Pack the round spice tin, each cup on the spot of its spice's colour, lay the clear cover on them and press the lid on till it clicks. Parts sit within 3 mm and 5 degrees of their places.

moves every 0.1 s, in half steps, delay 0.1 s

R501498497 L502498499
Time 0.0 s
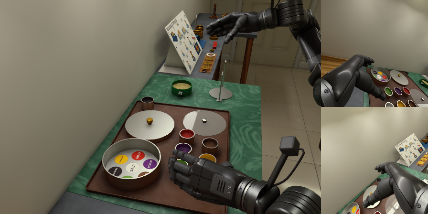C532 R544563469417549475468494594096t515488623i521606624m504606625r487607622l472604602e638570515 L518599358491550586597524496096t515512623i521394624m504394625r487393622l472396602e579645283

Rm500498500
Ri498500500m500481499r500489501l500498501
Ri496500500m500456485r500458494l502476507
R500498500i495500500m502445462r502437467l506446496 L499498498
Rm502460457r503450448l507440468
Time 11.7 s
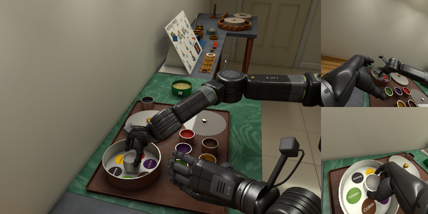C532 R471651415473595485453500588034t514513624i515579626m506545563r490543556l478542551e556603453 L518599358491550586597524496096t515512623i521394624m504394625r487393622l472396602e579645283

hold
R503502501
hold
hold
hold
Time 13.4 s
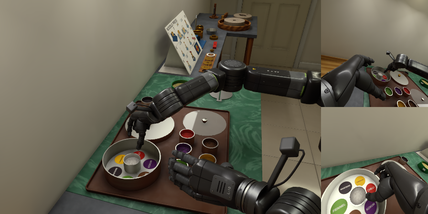C532 R473641431473595486454500589043t515507624i515586626m506544570r490541562l478539556e559598466 L518599358491550586597524496096t515512623i521394624m504394625r487393622l472396602e579645283

R516502617500502500500t500501500r500500502e538498578
R516500617500502500500l501499502e541498573
R515500615500504500500r500499501e540504564
R514500618r500499501e540504560
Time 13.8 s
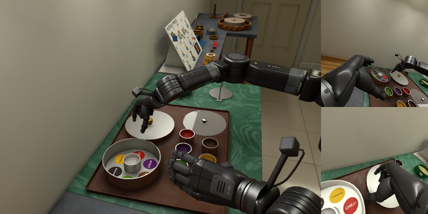C532 R476641453473595486456500590042t515507624i515586626m506543574r490541565l478539559e567599481 L518599358491550586597524496096t515512623i521394624m504394625r487393622l472396602e579645283

R514502618500504500500e543504557
R514500618
R515498615501504502500
R515500615
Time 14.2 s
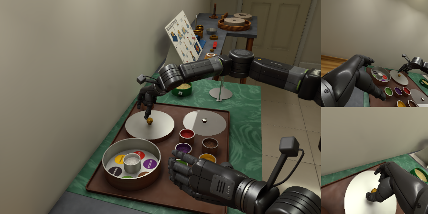C532 R478642476472595486458501591042t515508624i515586626m506543574r490540565l479539559e575599493 L518599358491550586597524496096t515512623i521394624m504394625r487393622l472396602e579645283

R515502615
R515504614500502500500e534502530
R513510604500504500500e527502522
R512516593e519504517
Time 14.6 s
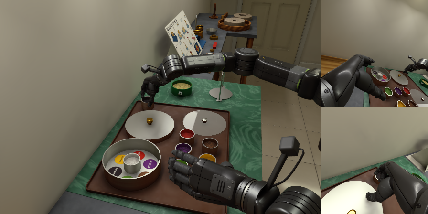C532 R480643498472595487459501591042t515508624i515586626m506543574r490540565l479539559e582601500 L518599358491550586597524496096t515512623i521394624m504394625r487393622l472396602e579645283

R509522569
R506518547
R504510522
hold
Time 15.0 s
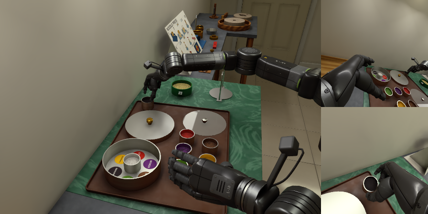C532 R482647513472595487460501592042t515508624i515586626m506543574r490540565l479539559e585602503 L518599359491550586597524496096t515512623i521394624m504394625r487393622l472396602e579645283

hold
hold
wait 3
R501494496
hold
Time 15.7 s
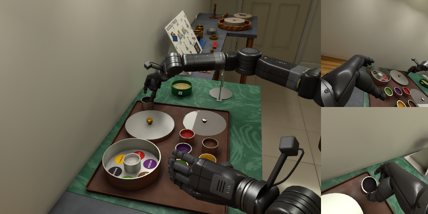C532 R482647514472595487461500592042t515508624i515586626m506543574r490540565l479539559e585602503 L518599358491550586597524496096t515512623i521394624m504394625r487393622l472396602e579645283

hold
hold
R503510497t500498500i500501500
R504522494
R504530494
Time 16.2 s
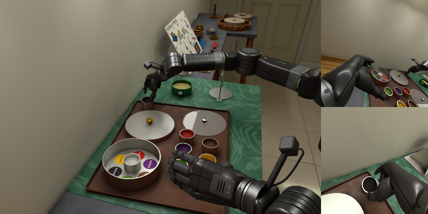C532 R482647514472595487461500592043t515507624i515587626m506543574r490540565l479539559e585602503 L518599358491550586597524496096t515512623i521394624m504394625r487393622l472396602e579645283

R501524497
R501514497
R501504497
hold
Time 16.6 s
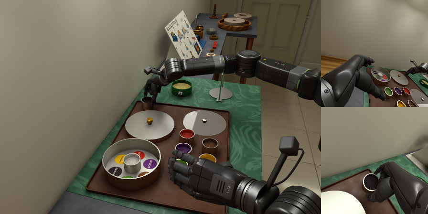C532 R482653513472595487461500592044t515506624i515587626m506543574r490540565l479539559e585605503 L518599358491550586597524496096t515512623i521394624m504394625r487393622l472396602e579645283

hold
R502498499t500502500i500499500
Rt500508500i500493500
Rt500504500i500498500
Rt501518498i501483498m500500498r500500499l500501499
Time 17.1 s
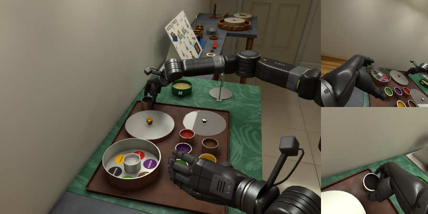C532 R482653513472595487461500592038t515510624i515583626m506543574r490540565l479539559e585605503 L518599358491550586597524496096t515512623i521394624m504394625r487393622l472396602e579645283

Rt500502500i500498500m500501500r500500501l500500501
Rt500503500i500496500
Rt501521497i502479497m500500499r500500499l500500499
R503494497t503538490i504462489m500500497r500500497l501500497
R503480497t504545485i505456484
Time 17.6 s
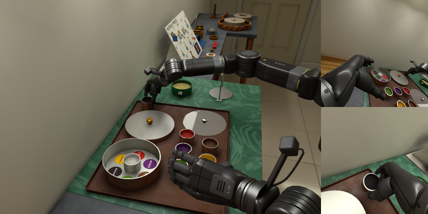C532 R482653513472595487461500592034t515513624i515580626m506544574r490540566l479539560e585605503 L518599358491550586597524496096t515512623i521394624m504394625r487393622l472396602e579645283

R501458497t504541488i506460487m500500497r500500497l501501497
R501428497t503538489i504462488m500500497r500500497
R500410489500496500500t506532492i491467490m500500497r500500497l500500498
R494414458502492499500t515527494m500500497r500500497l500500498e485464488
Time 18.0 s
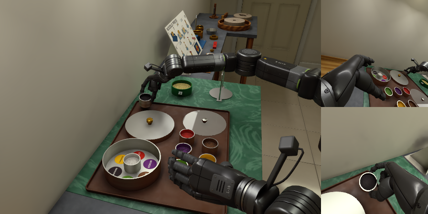C532 R482647513472595487461500592026t507518623i535575625m506544569r490540562l479540556e585603503 L518599359491550586597524496096t515512623i521394624m504394625r487393622l472396602e579645283

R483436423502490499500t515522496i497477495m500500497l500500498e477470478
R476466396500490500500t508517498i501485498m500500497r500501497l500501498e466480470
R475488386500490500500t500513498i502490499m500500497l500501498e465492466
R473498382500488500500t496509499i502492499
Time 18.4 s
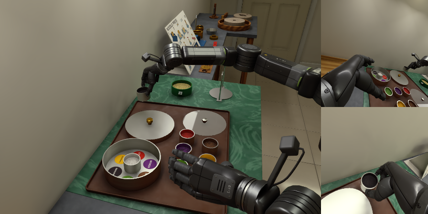C532 R479634501472595486455500590031t522515624i513578625m506544565r490541559l479540553e582597500 L518599358491550586597524496096t515512623i521394624m504394625r487393622l472396602e579645283

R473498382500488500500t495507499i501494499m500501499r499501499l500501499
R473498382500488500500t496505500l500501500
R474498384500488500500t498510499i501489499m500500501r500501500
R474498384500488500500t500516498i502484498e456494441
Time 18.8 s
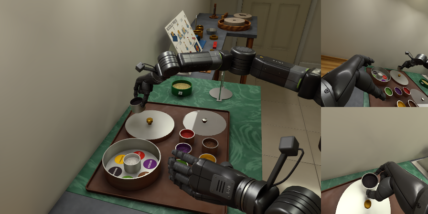C532 R474634478474595484449500586033t517514624i514580625m506545563r490542557l478541552e574597492 L518599358491550586597524496096t515512623i521394624m504394625r487393622l472396602e579645283

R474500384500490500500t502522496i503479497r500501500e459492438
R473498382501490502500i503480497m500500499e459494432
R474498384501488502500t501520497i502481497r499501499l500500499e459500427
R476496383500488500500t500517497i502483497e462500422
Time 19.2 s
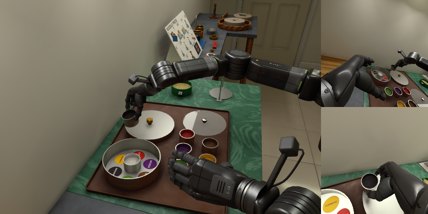C532 R468635456475595483443500582032t516515624i514579625m506544564r490543557l478542552e566596480 L518599358491550586597524496096t515512623i521394624m504394625r487393622l472396602e579645283

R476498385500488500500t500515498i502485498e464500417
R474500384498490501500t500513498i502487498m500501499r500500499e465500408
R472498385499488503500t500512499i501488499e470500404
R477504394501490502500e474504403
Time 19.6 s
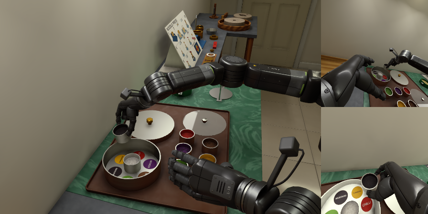C532 R463635434476595481436500577032t516515624i515579625m506545563r489543556l478542551e559596464 L518599358491550586597524496096t515512623i521394624m504394625r487393622l472396602e579645283

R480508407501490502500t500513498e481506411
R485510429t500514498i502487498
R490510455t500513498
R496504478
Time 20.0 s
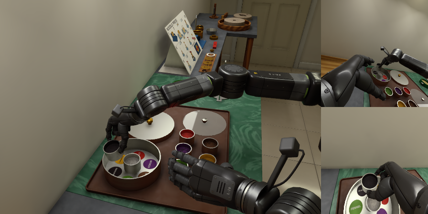C532 R459637415477595479432500573033t515515624i514579626m506545562r490543556l478542551e555597448 L518599358491550586597524496096t515512623i521394624m504394625r487393622l472396602e579645283

hold
R503498501t501516498i501485498
hold
hold
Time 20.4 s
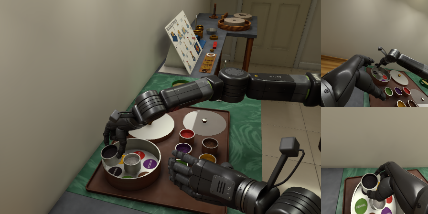C532 R458638412477595479432499573033t515514624i515579625m506545562r490543556l478542551e555597444 L518599358491550586597524496096t515512623i521394624m504394625r487393622l472396602e579645283

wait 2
Rt501514498i502486498
R504498505
R505498507
hold
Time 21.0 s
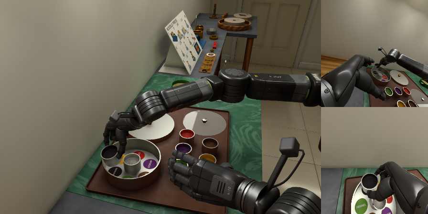C532 R458638412477595479432499573033t515514624i515579625m506545562r490543556l478542551e555597444 L518599358491550586597524496096t515512623i521394624m504394625r487393622l472396602e579645283

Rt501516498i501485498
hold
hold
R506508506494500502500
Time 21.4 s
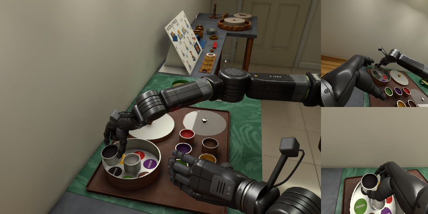C532 R458638412477595479432499573033t515514624i515579625m506545562r490543556l478542551e555597445 L518599358491550586597524496096t515512623i521394624m504394625r487393622l472396602e579645283

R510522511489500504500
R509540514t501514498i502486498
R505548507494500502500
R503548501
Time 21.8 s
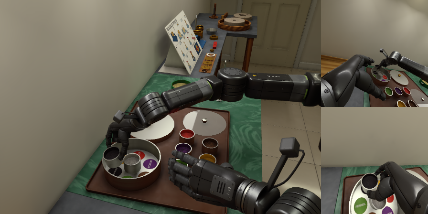C532 R459642413475594475432502573033t515514624i515579625m506545562r490543556l478542551e556600450 L518599358491550586597524496096t515512623i521394624m504394625r487393622l472396602e579645283

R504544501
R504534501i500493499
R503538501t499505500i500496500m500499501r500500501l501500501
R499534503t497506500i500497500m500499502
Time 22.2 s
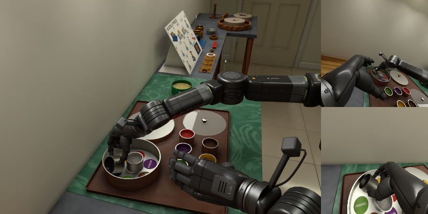C532 R459648413474593474432502573025t518519624i516572624m506545562r490543556l478542551e556604451 L519599358491550586597525496096t515512623i521394624m504394625r487393622l472396602e579645283

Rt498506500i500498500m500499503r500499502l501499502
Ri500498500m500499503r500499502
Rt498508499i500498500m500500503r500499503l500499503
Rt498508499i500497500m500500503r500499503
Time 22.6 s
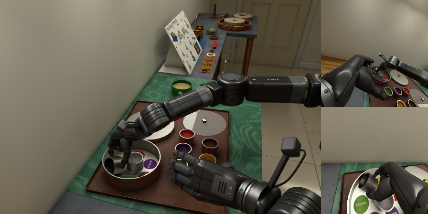C532 R459650413475593474432502573032t517513625i515575625m506544566r490542558l479541553e556605451 L518599358491550586597524496096t515512623i521394624m504394625r487393622l472396602e579645283

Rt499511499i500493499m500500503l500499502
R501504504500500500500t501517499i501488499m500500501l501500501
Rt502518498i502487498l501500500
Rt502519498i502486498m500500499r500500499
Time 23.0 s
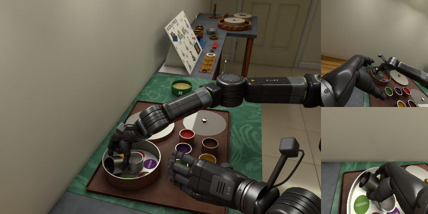C532 R459652413475593474432502573034t515511624i514577625m506544569r490541561l478540555e556606450 L518599358491550586597524496096t515512623i521394624m504394625r487393622l472396602e579645283

Rt500509499i500493499
R499502503t499500500i499500500m500500501r500500501l499500500
Rt499499500i499501500m500500501r500500501
Rt499499500i500502500
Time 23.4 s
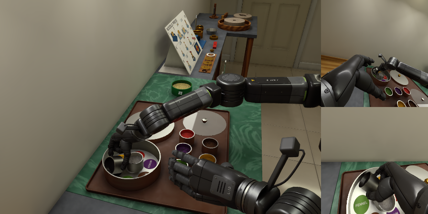C532 R459652413475593473432503573036t516510624i514577625m506544568r490541561l478540555e556606451 L518599358491550586597524496096t515512623i521394624m504394625r487393622l472396602e579645283

R503486501t500499500i500503500l501500500
R503460501t500498500i500503500l501500500e500476500
R517440500500496500500t500496500i500507500m500500502r500500502l501500501e502466518
R544440499502490499500t500499500i501506500m500500504l500500502e508466546
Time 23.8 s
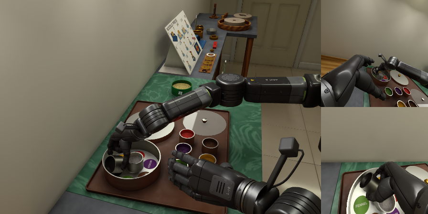C532 R459650413475593474432503573040t515507624i514580625m506544569r490541561l478540555e556604451 L518599358491550586597524496096t515512623i521394624m504394625r487393622l472396602e579645283

R575456497504484499500t500501500r500500502
R598476495504480499500m500500503r500500502l500500502
R610494493504478499500r500500502
R616502493504478499500e531498582
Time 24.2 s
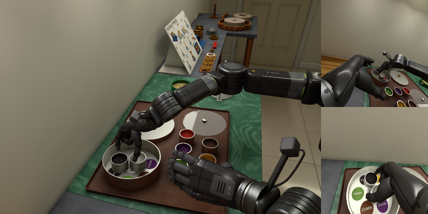C532 R470641412478594474425501567043t515507624i515586625m506544573r490541564l478540557e558599463 L518599358491550586597524496096t515512623i521394624m504394625r487393622l472396602e579645283

R617506490504476499500r500499501l501500501e532496573
R617506490503476497500r500499501e532498565
R611510490503478497500e530504555
R601518492503480497500l500499501e527508548
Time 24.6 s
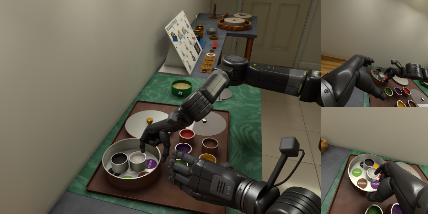C532 R492642411482595473416500555043t515507624i515586625m506544574r490540566l479540559e564599477 L518599358491550586597524496096t515512623i521394624m504394625r487393622l472396602e579645283

R583522494501484497500e520510533
R560524496e514512523
R537516497
R518508498500498500500
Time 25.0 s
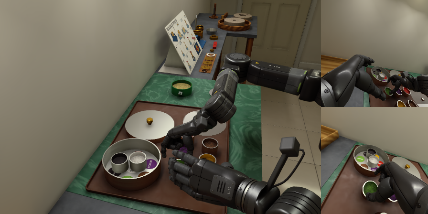C532 R509646409486595472411500546043t515507624i515586625m506544574r490540566l478539560e569601485 L518599358491550586597524496096t515512623i521394624m504394625r487393622l472396602e579645283

hold
hold
hold
hold
hold
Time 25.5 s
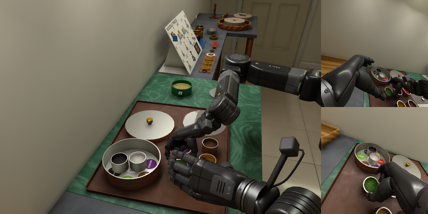C532 R511647409486595472411500545043t515507624i515586625m506544574r490540566l478539560e569601485 L518599358491550586597524496096t515512623i521394624m504394625r487393622l472396602e579645283

hold
R500498500
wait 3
R504510499t500499500i500501500
R503520497
R504528499i500501500
R502524499t500499500i500501500
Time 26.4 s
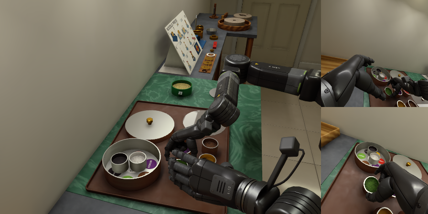C532 R511649409486595472411500545044t515507624i515587625m506544574r490540566l478539560e569603485 L518599358491550586597524496096t515512623i521394624m504394625r487393622l472396602e579645283

R503514501
hold
hold
R502498499
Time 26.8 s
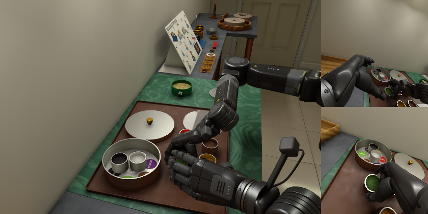C532 R511653409486595472411500545045t515506624i515588625m506544574r490540566l478539560e569605485 L518599358491550586597524496096t515512623i521394624m504394625r487393622l472396602e579645283

hold
Rt500505500i500494500
R503500501
Ri500495500
Rt500504500i500495500
Rt500504500
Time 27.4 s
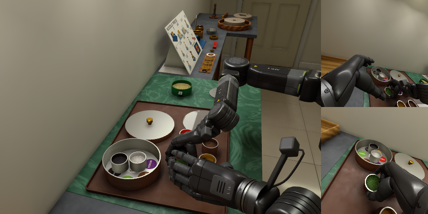C532 R511653408486595472411500545038t515510624i515582625m506544574r490540566l478539560e569605485 L518599358491550586597524496096t515512623i521394624m504394625r487393622l472396602e579645283

Rt500499500i500499500
Rt501517498i502483498m500500499r500500499l500501499
Rt503534493i504466492m500500497r500500497l501500497
R500488500t504546485i506456484l501501497
R500470500t503541488i504461487m500500497r500500497
R500448500t503537490i505464489m500500497r500500497l501500498e497470499
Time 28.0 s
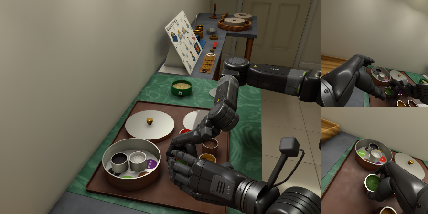C532 R511653409486595472411500545033t515513624i515578625m506544571r490540564l479539557e569605485 L518599358491550586597524496096t515512623i521394624m504394625r487393622l472396602e579645283

R503430501500496500500t502530494i505471493m500500497r500500497l500500498e501460502
R487422498502488499500t501521497i504479497m500500497r500500497l500500498
R459422493500476500500t500516498i500484498m500500497r500500497l500500498
R423442487500466500500t500512499i500488499m500500497l500501498
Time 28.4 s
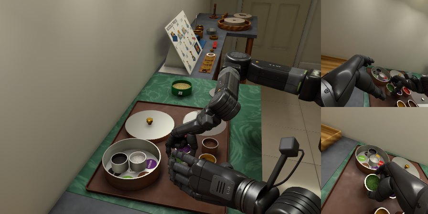C532 R510642408487595472410500543034t515513624i516579625m506544568r490540560l479540555e569598485 L518599358491550586597524496096t515512623i521394624m504394625r487393622l472396602e579645283

R397470483500460500500t500509499i500491499m500500497r500501498l500501498
R383490480500460500500t501508499i501492499m500501498e473504454
R378500479498460501500t501512499i501488499r500501499l500501499e465508438
R383504480499462503500t502518498i502483497r499502499
